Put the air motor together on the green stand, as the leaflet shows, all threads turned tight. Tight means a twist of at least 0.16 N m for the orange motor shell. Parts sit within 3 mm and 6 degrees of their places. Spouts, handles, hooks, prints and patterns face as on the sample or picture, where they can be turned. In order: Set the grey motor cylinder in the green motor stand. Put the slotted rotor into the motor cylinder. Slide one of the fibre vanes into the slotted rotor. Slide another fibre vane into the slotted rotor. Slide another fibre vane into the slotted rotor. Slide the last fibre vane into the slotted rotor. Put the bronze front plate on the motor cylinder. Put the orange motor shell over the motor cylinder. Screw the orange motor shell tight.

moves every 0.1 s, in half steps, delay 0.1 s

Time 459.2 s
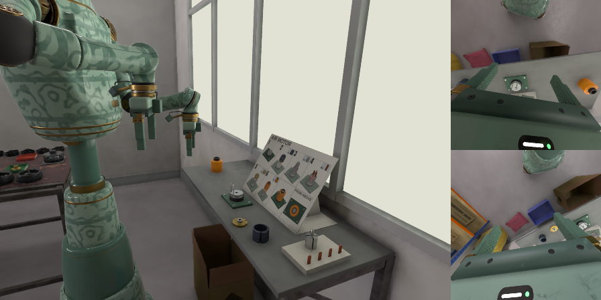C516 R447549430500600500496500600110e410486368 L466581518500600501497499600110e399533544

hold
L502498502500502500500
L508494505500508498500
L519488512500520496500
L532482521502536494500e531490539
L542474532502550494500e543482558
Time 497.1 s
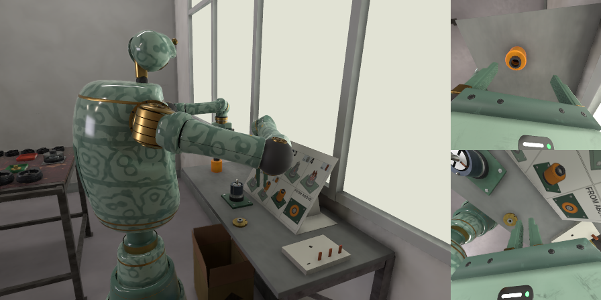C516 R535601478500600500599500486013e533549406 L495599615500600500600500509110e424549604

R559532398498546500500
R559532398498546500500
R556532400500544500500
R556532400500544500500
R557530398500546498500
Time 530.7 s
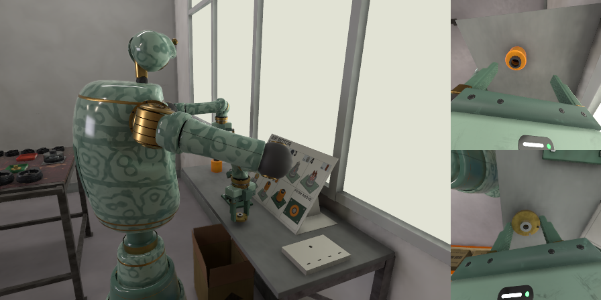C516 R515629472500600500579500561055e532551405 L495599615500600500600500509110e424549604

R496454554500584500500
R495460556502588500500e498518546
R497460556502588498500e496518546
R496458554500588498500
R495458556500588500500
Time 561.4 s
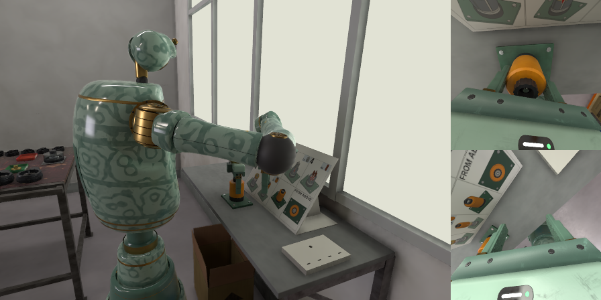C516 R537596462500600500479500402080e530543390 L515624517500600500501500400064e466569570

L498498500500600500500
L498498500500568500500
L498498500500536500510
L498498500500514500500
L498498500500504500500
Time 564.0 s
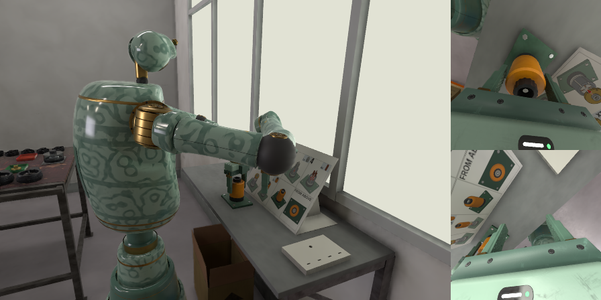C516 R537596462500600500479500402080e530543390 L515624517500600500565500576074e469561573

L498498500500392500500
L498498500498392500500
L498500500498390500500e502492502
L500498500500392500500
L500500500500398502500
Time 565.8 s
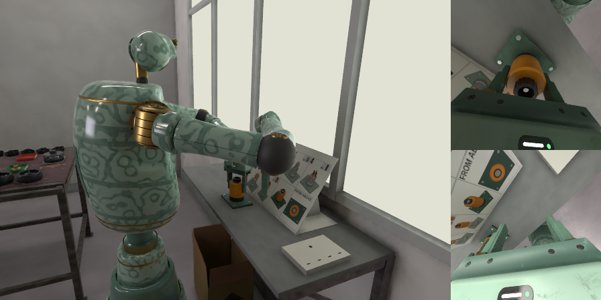C516 R537596462500600500479500402080e530543390 L515624517500600500421500561063e472554573

L498500500500566500500
L500500500500588500500
L500500500500598500500
L500500500500604500500e492522499
L498500500500604500500
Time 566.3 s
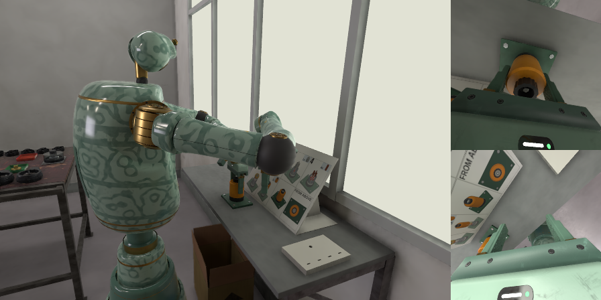C516 R536596462500600500479500402080e530543390 L515624517500600500469500595063e471556573

L498500500500604500500
L498500500500604500500
L500500500500604500500
L500500500500606500500
L500500500500606500500
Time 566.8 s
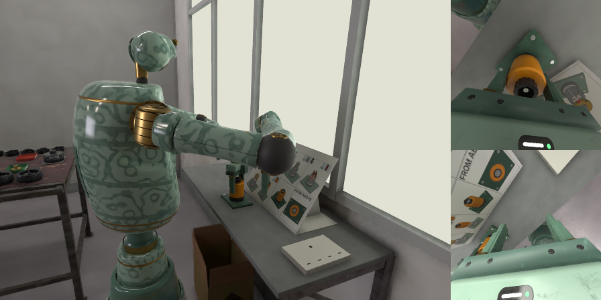C516 R537596462500600500479500402080e530543390 L515624517500600500562500579063e469561572

L500500500500604500500
L500500500500604500500
L500500500500604500500
L500500500500604500500
L500500500500604500500e492518495
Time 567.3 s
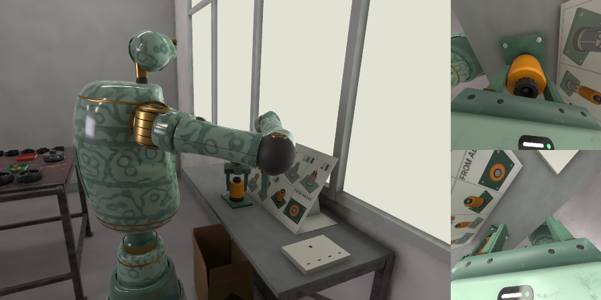C516 R536596462500600500479500402080e530543390 L515624517500600500600500502063e468564572

L500500500500604500500
L500500500500604500500
L500500500500606500500
L500500500500606500500
L500500500500604500500
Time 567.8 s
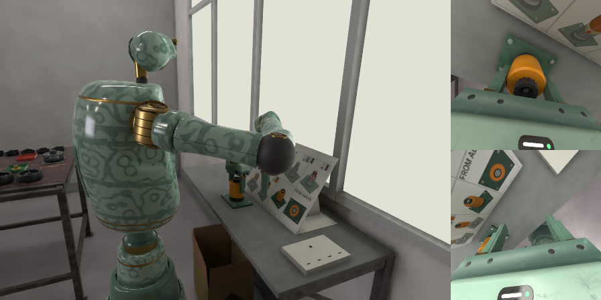C516 R536596462500600500479500402080e530543390 L515624517500600500558500419063e467567571

L500500500500602500500
L500500500500594500500
L500500500500582500500
L500500500500566500500e494514496
L500500500500554500500
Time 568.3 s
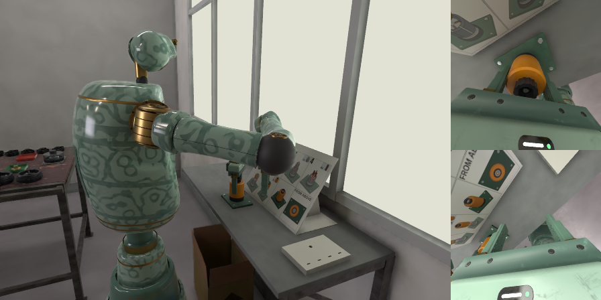C516 R536596462500600500479500402080e530543390 L515624517500600500464500407063e466570570

L500500500500542500500
L500500500498532500500
L498500500500526500500
L498500500500518500500
L500500500500510500500
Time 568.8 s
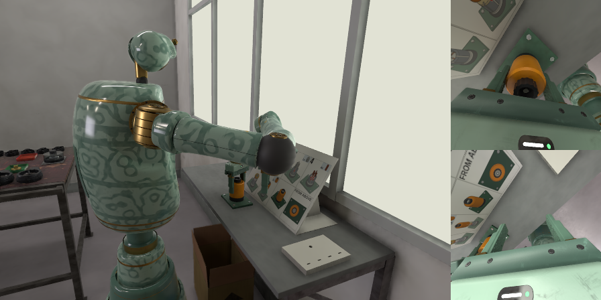C516 R537596462500600500479500402080e530543390 L515624517500600500435500424064e465572569

hold
hold
hold
hold
L498498500500504500523
hold
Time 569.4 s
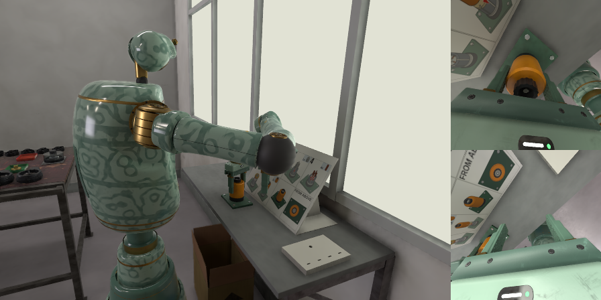C516 R537596462500600500479500402080e530543390 L515624517500600500432500427065e465572569

L500500500
L500500500
hold
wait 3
L498490500
L498474500
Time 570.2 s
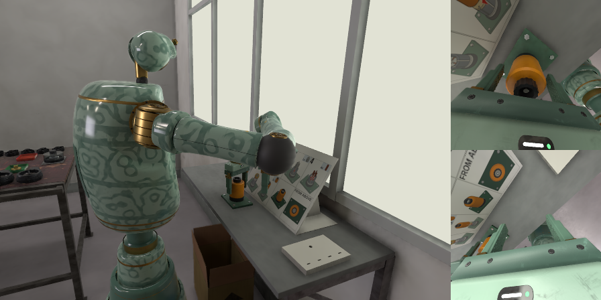C516 R537596462500600500479500402080e530543390 L515624517500600500431500428087e465572569

L500452500
L500432500
L495416508
L486406519
L475416538
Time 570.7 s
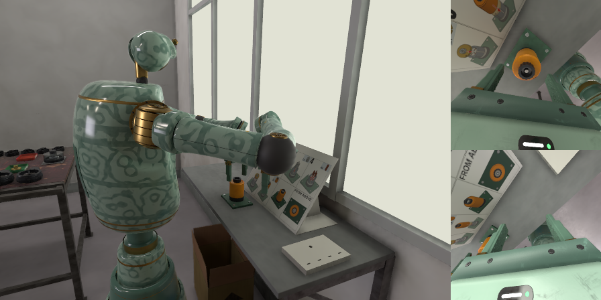C516 R537596462500600500479500402080e530543390 L514607518500600500431500428087e468562573

L461442561
L459466565
L470482552
L484492529
L493498509
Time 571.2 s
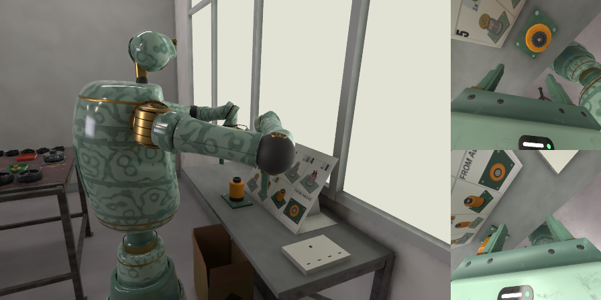C516 R536596462500600500479500402080e530543390 L506595532501600500431500428087e461551586

hold
L498498500
hold
hold
hold
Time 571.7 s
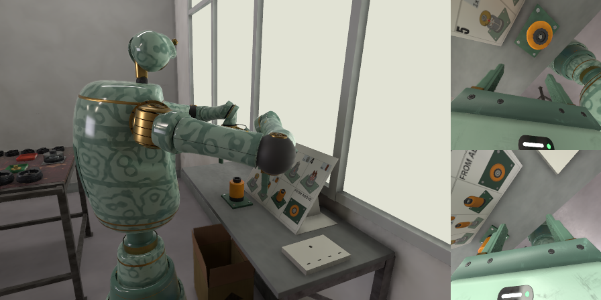C516 R537596462500600500479500402080e530543390 L506595532500600500431500428087e460551587

hold
hold
hold
hold
hold
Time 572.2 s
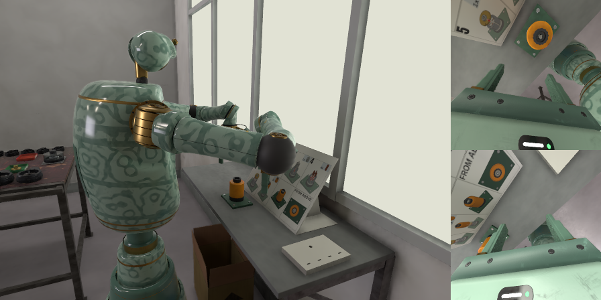C516 R537596462500600500479500402080e530543390 L506595532500600500431500428087e460551587

done
